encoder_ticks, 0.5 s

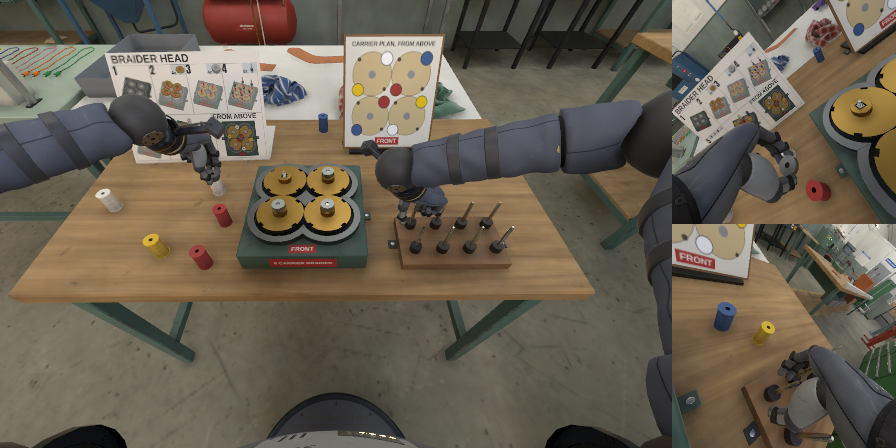R joints 100 26 -121 101 67 -88 136, 547 -181 74, 0 0 -100, 53 -85 0, 44, tips 15 17 124, 24 76 126, 7 77 125, -10 41 66, -22 40 59. L joints 93 57 -99 100 61 -60 55, 610 286 146, -1 1 -100, -100 -4 1, 20, tips 15 -27 124, 24 -63 126, 6 -61 125, -10 -43 56, -22 -42 51. Torso joints 688. Base. Head 0 52. Camera 125 0 572, 62 0 -78, 0 -100 0
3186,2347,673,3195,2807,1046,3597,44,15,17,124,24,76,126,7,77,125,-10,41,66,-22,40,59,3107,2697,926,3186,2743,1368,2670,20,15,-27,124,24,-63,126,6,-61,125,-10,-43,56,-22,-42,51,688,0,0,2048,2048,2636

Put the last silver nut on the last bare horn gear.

3187,2348,673,3196,2807,1045,3598,45,14,17,125,24,76,126,7,77,125,-10,41,66,-22,40,60,3103,2483,925,3093,2716,1314,2789,5,18,-54,115,21,-47,121,5,-51,120,-11,-43,56,-21,-41,52,683,0,0,2048,2048,2636
